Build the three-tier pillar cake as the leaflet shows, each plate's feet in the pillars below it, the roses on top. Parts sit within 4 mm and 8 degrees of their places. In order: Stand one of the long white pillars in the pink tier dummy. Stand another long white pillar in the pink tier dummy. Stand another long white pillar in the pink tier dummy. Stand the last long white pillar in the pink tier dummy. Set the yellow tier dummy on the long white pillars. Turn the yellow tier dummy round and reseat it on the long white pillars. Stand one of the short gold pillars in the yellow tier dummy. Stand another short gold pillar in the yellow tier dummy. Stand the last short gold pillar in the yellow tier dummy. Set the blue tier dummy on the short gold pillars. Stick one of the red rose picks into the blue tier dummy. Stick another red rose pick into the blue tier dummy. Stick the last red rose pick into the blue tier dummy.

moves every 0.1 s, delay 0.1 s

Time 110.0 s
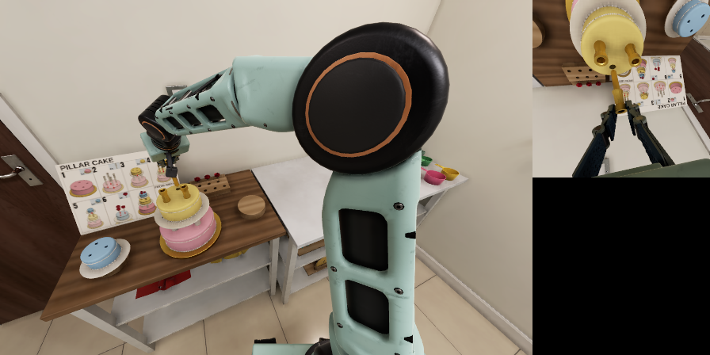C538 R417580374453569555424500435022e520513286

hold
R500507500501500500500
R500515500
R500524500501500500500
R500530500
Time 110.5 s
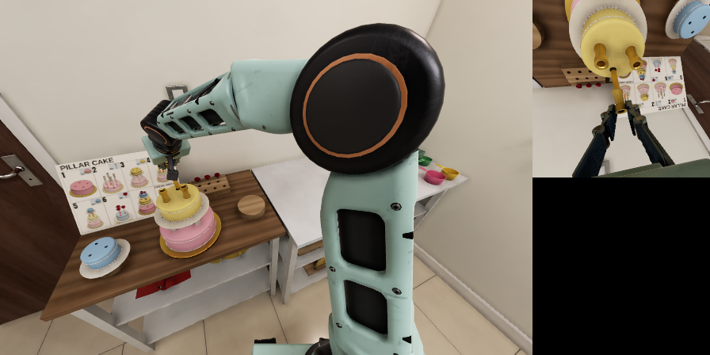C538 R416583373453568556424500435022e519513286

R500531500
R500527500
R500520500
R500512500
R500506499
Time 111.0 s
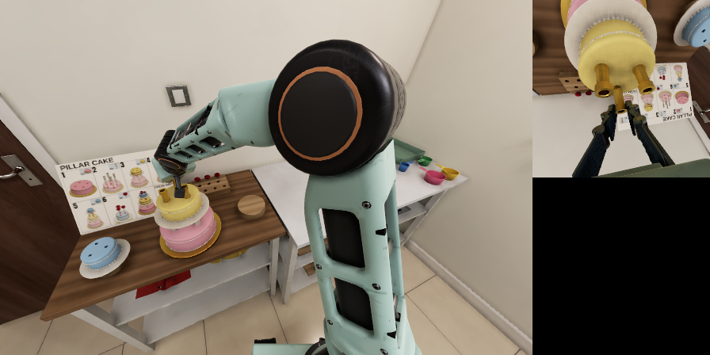C538 R416598374453568556424501435022e515515287

hold
hold
hold
hold
hold
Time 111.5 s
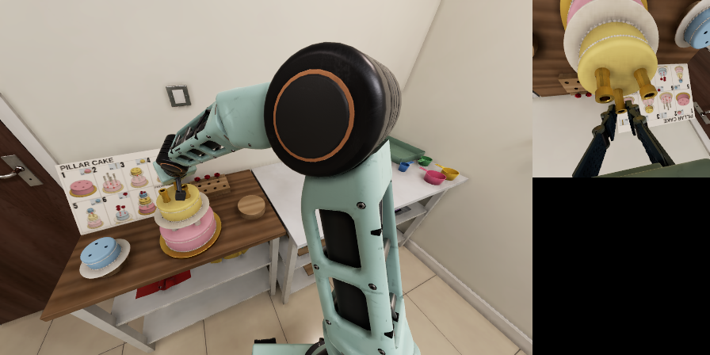C538 R416599373453568556424501435022e514515287

hold
hold
R500500500500500500512
hold
hold
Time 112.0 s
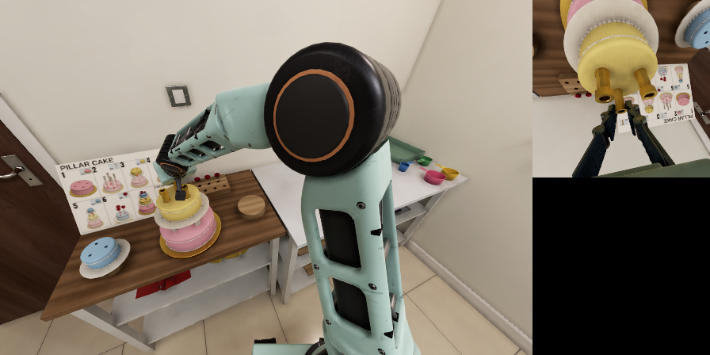C538 R416599373453568556424501435024e514515287

hold
hold
hold
R504494496
R506488489
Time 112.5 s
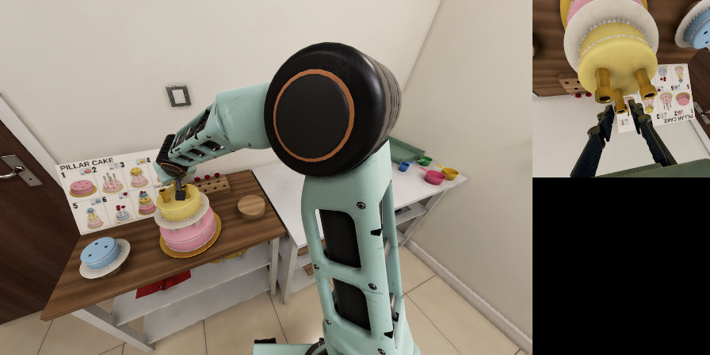C538 R416599373453568556424501435034e514515287

R501479480
R491475473500499499500
R478474469500498499500
R467476468499498499500
R462483468498498499500
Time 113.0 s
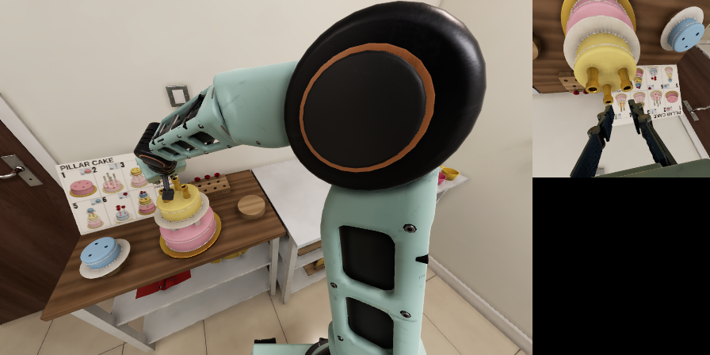C538 R413588362452568556425501434034e517511279

R460492468499498499540
R461506469499498500540
R462518470499497500540
R465528473499497500540
R469535476500498500540e474513508
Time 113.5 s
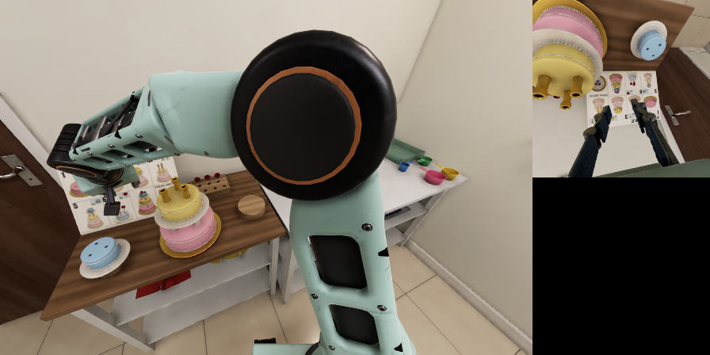C538 R392587344452570552428501431051e507514281

R472540477500499500540
R475542480499499500540
R476544480499498500529
R478545482
R479544483499498500500
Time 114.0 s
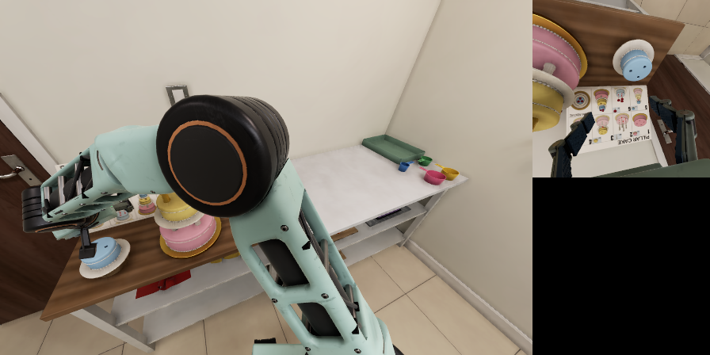C538 R377609332451571550429501429121e491523284

R480542483
R483537486500499500500
R485529488500499500500
R490519492
R495513495
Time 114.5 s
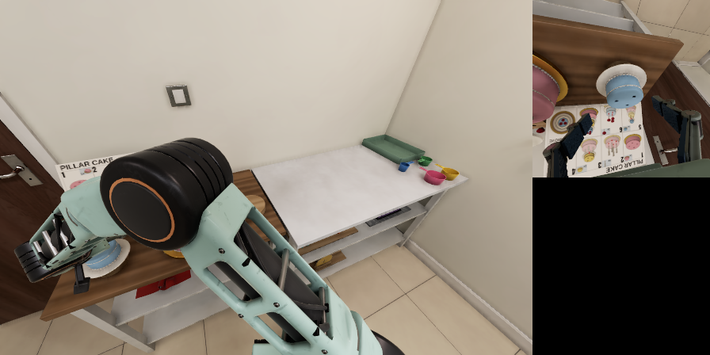C538 R367630323450572548431501428122e476533283

R498505498
R499501500500499500500
hold
hold
R497505503
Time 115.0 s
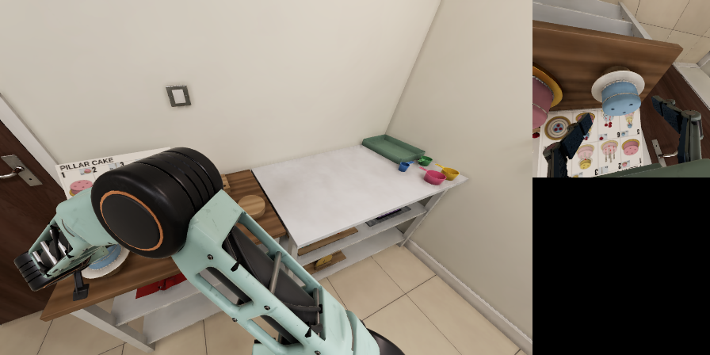C538 R365634322450572548431500427122e474535282

R493510507
R489517511
R487519514
R487519513
R489515511
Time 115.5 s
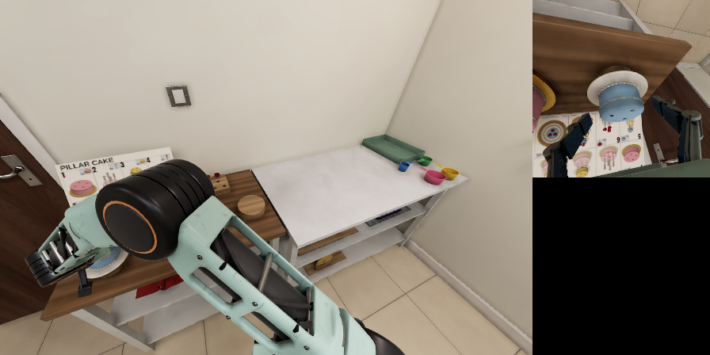C538 R361640326450572548431501427122e469541285

R493510507
R496505504
hold
R500501500
R500501500500500500468
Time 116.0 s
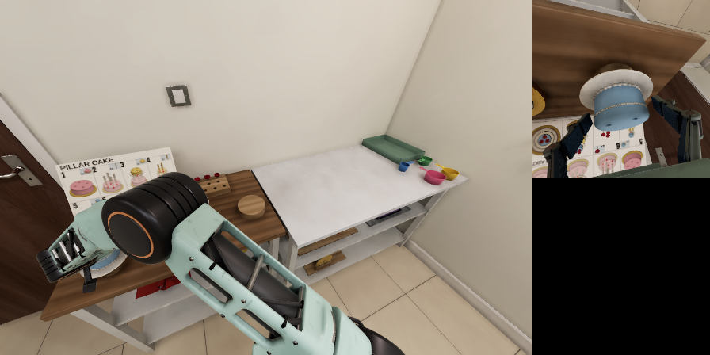C538 R357645330450572548431500427122e466547287

hold
hold
hold
hold
hold
